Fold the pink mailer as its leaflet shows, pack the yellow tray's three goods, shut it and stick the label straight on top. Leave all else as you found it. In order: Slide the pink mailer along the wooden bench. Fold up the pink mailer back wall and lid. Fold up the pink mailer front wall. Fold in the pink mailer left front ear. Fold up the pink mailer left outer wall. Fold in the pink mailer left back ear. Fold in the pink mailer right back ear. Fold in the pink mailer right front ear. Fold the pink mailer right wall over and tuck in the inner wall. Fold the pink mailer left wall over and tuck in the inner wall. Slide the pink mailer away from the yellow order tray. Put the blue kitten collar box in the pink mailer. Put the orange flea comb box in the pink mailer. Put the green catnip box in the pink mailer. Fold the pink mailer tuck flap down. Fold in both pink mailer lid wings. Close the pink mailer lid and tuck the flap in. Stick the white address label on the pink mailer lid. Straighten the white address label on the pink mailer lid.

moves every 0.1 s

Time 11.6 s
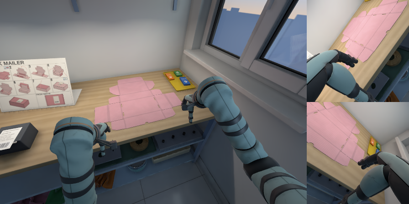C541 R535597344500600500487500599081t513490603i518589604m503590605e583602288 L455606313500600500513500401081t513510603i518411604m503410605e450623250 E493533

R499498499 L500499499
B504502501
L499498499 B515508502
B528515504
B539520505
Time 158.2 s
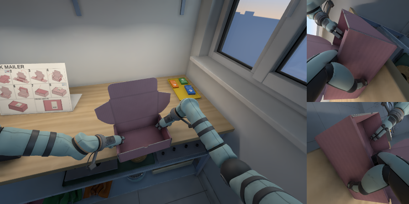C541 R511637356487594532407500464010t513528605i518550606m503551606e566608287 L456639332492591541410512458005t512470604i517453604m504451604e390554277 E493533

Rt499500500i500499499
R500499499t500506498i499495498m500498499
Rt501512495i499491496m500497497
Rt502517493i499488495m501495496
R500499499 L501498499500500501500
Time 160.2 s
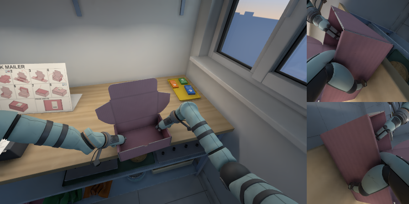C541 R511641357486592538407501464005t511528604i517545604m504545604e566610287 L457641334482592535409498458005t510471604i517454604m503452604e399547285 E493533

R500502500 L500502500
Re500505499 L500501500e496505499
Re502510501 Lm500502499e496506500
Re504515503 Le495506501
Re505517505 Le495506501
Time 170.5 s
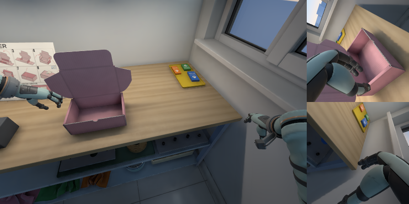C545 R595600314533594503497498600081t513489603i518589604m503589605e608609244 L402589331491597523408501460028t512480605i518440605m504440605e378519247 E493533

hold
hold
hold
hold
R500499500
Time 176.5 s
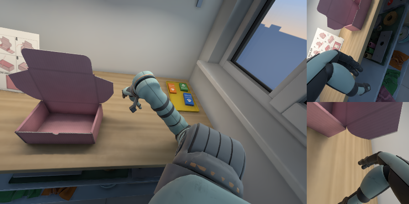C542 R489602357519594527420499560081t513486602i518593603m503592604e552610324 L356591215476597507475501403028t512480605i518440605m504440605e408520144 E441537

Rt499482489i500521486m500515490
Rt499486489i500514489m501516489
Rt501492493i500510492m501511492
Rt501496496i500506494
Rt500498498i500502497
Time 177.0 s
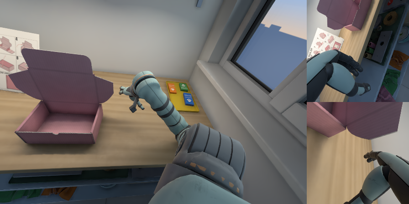C542 R489602357519594527420499560081t513470591i518610591m504610592e552610324 L356591215476597507475501403028t512480605i518440605m504440605e408520144 E441537

Rm500501499
R515499507500505500500
R533500517500513500500
R543501521500517500500e519501489
R546501522500518500500e516502488
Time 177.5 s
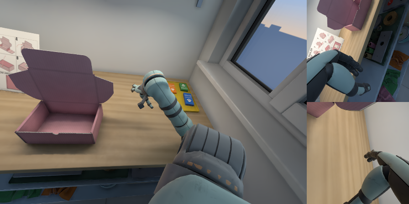C542 R501603363523594523431499572081t512469589i518610590m504611591e559610321 L356591215476597507475501403028t512480605i518440605m504440605e408520144 E441537

R545501523500518499500e515501490
R545501524501518499500e514499492
R545501523501518499500e512499493
R546501523500518499500e510498495
R546502523500517499500
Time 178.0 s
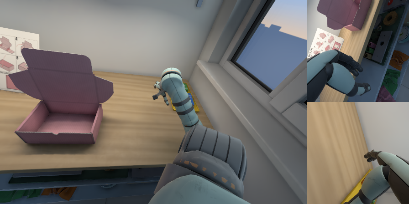C542 R526604376530594513459500591081t512469589i518610590m504611591e567610316 L356590215476597507475501403028t512480605i518440605m504440605e408520144 E441537

R546503524501516499500
R545504524501515499500
R545505524500514499500
R546507524500512499500
R546508525501510499500
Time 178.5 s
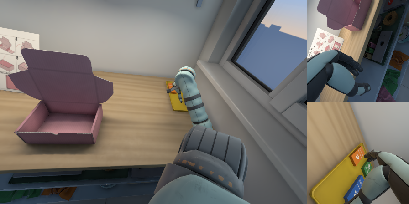C542 R553608391534594503487501599081t512469589i518610590m504611591e573607315 L356591215476597507475501403028t512480605i518440605m504440605e408520144 E441537

R546508525501509500500
R545509525501509500500
R546509525501509499500
R545509525501509499500
R531506518501506499500
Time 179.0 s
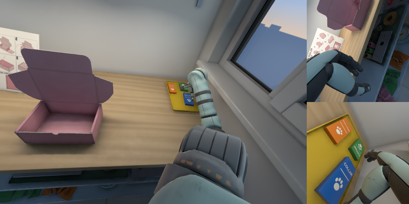C542 R577614405534594498504501600081t512469589i518610590m504611591e578601317 L356590215476597507475501403028t512480605i518440605m504440605e407520144 E441537

R513501507
R503498500
hold
hold
hold
hold
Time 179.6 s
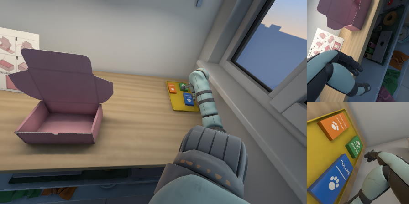C542 R578614406534594498505500600081t512469589i518610590m504611591e578600317 L356590215476597507475501403028t512480605i518440605m504440605e407520144 E441537

R499499500
hold
R500498499
hold
hold
R500511502
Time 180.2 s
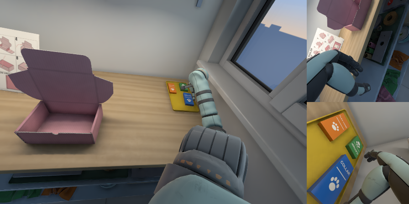C542 R578615406534594498505500600081t512469589i518610590m504611591e578600318 L356590215476597507475501403028t512480605i518440605m504440605e407520144 E441537

R498524504
R498524503
R500518502
R500515500
R500511499
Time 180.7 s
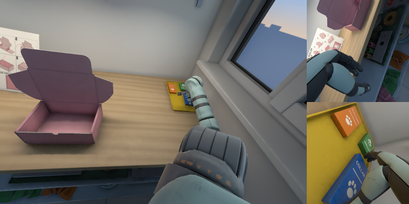C542 R577627408534594498505500600081t512469589i518610590m504611591e577603316 L356590215476597507475501403028t512480605i518440605m504440605e407520144 E441537

R500505499
hold
Rt499500500
Rt501503502i500496503m500497502
Rt501505504i500494505m500494504
Ri500494505
Rt500502502i500494504m500495504
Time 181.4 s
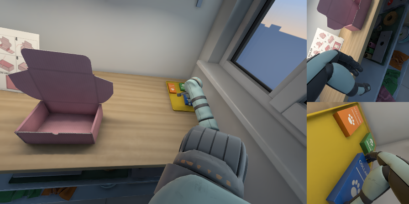C542 R577628408534594498505500600081t512471591i518607593m504607593e577603316 L356591215476597507475501403028t512480605i518440605m504440605e407520144 E441537

Rt500498498i500498501m500496503
Rm500496504
Rm500495503
R501499499m500495503
Rm500497502
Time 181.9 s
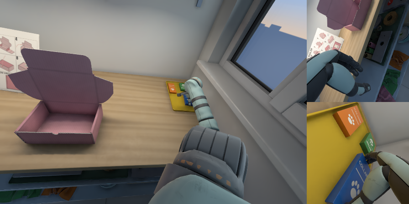C542 R577628408534594498505500600081t512469589i518604594m504601599e577603315 L356591215476597507475501403028t512480605i518440605m504440605e407520144 E441537

Rt500503502i500498501m500499500
Rt500506504i500496502m500498500
Ri500496502
R501498499t501503503
R501495500i500498501m500497501
R500490500
R499479498t500502501i500498501m500497501
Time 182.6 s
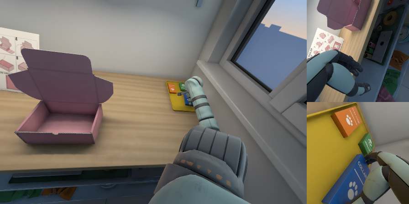C542 R577626408534594498505500600081t513472592i518601596m504599599e577603316 L356591215476597507475501403028t512480605i518440605m504440605e407520144 E441537

R496470496t500503502i500498501
R485472490500497500500t500504503i500498502m500499501
R473477483500494500500t500500501i500502500m500501501
R464481477500493501500t500502502i500499502m500498503
R458484474500492501500t500502502i500497503m500497503
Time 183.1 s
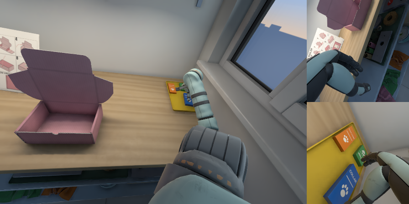C542 R566613401534594501497500600081t513475595i518600597m504598601e575604316 L356590215476597507475501403028t512480605i518440605m504440605e407520144 E441537

R457486473499492500500t500504503i500495503m500495503
R465489478499493500500t500504503i500494504m500494503
R483494489t500505503i500493504m500494503
Rt500505502i500494503m500495501
Rt500504502i500492503m500495501
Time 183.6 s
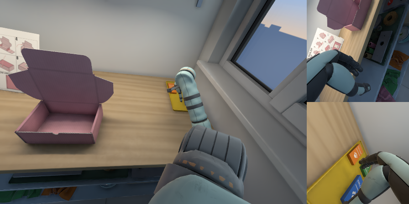C542 R553608393534594504488500599081t513482599i517592603m504590605e572607315 L356591215476597507475501403028t512480605i518440605m504440605e408520144 E441537

R501499499500500500500t500504502i500494502m500495500
Rt500504502i500497501m500494500
Rt500505503i500498501
Rt500505502i500493500m500495500
Rt500505502m500495500
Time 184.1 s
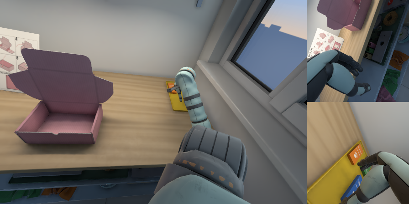C542 R552609393534594504488500599081t513488603i517585605m504582605e572607315 L356591215476597507475501403028t512480605i518440605m504440605e408520144 E441537

Rt500505502i500495500m500495500
Rt500507501i500495500m500495500
Rt500508501i500494500m500495500
Rm500495500
Rt500505500i500495500m500495500
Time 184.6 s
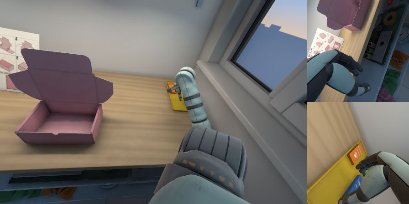C542 R552609393534594504488500599064t513498605i517575605m504575605e572607315 L356591215476597507475501403028t512480605i518440605m504440605e407520144 E441537

Rt500505500i500494500m500495500
Rt500505500m499495500
Rt500505500i500495500m499495500
Rt500505500i501495500m500495500
Rt500505500i501495500m500495500
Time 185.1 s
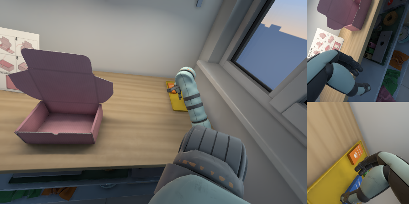C542 R552609393534594504488500599050t513505605i517567605m503567605e572607315 L356591215476597507475501403028t512480605i518440605m504440605e407520144 E441537

Rt500505500i500495500m500495500
Rt500505500i500495500m500495500
Rt500505500i500495500m500495500
Rt500505500i500495500m500495500
Rt500505500i500495500m500495500
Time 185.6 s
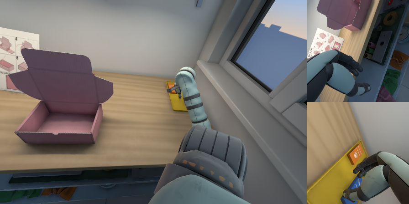C542 R552609393534594504488500599037t513511605i518561605m503561605e572607315 L356591215476597507475501403028t512480605i518440605m504440605e407520144 E441537

Rt500505500i500495500m500495500
Rt500505500i500495500m500495500
Rt500505500i500495500m500495500
Rt500505500i500495500m500495500
Rt500505500i500495500m500495500
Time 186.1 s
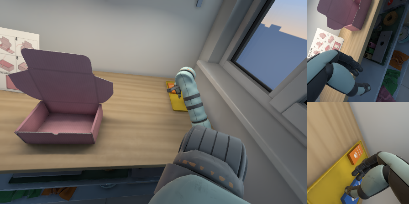C542 R552609393534594504488500599022t513519605i518553605m503553605e572607315 L356591215476597507475501403028t512480605i518440605m504440605e407520144 E441537

Rt500506500i500495500m500495500
Rt500506500i500495500m500495500
Rt500506500i500495500m500495500
Rt500506500i500495500m500495500
Rt499506500i500495500m500495500
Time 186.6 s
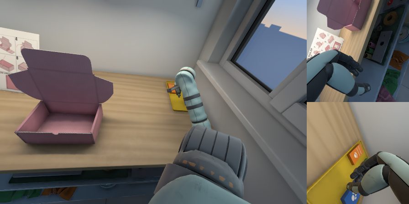C542 R552609393534594504488500599006t513527605i518546606m503545605e572607315 L356591215476597507475501403028t512480605i518440605m504440605e407520144 E441537

Rt499506500
R501498503499502501500t500499500i500506500m500508500
R502499513496508502500t500492500i500511500m500513500
R503500522493513502500t500485500i500519500m500516500
R503500525492515502500t500482500i500519500m500516500
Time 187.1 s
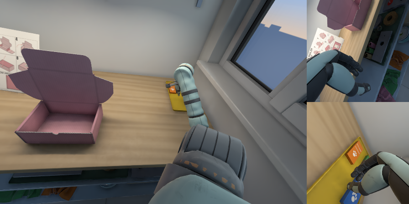C542 R553609398532595495499506600017t513524605i518553606m503554605e567605322 L356591215476597507475501403028t512480605i518440605m504440605e407520145 E441537

R504500525492516502500t500481500i500521500m500519500
R504500525492516502500t500481500i500520500m500521500
R504499525492516502500t500483500i500518500m500519500
R504499523493516502500i500511499
R505500520495516502500t500494499
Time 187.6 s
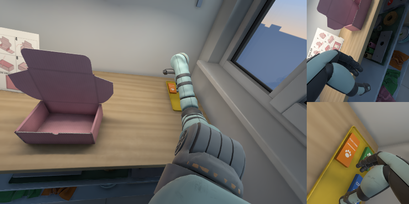C542 R554610410524593472526522594068t512499605i518580606m503579606e555593337 L356590215476597507475501403028t512480605i518440605m504440605e408520144 E441537

R506500516497516502500
R508499511499516501500
R509499505501516500500
R510499500503516499500
R511499496505516499500
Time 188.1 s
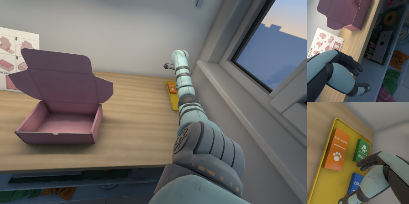C542 R558610416510592463555525579074t512496604i518583605m503582606e550585343 L356590215476597507475501403028t512480605i518440605m504440605e408520144 E441537

R511500493506517499500
R511500492506517498500
R511499491506516498500
R511499491506516498500
R511500491506517497500e501508495
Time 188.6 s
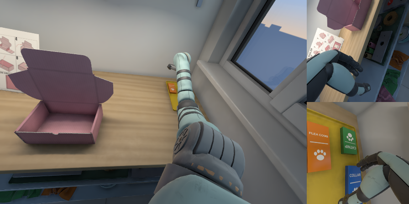C542 R564611413502596472578516560074t512496604i518583605m503582606e550590341 L356590215476597507475501403028t512480605i518440605m504440605e408520144 E441537

R511500491507517497500
R512499491507516498500
R512500491506516499500
R511500491506517498500
R510500491506517498500
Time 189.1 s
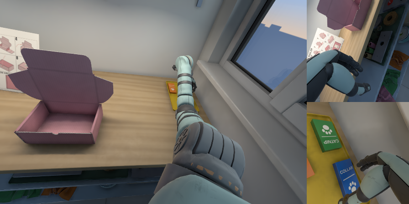C542 R570612410499599484593507536074t512496604i518583605m503582606e549595338 L356590215476597507475501403028t512480605i518440605m504440605e408520144 E441537

R511499491506516498500
R511500492506516498500
R510500492506517498500
R510500491506517498500
R510500492505514498500
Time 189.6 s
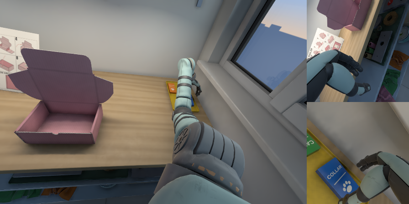C542 R576613406498600496600502505074t512496604i518583605m503582606e546597337 L356590215476597507475501403028t512480605i518440605m504440605e408520144 E441537

R505499495503508499500
R501498498
hold
hold
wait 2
R501498498
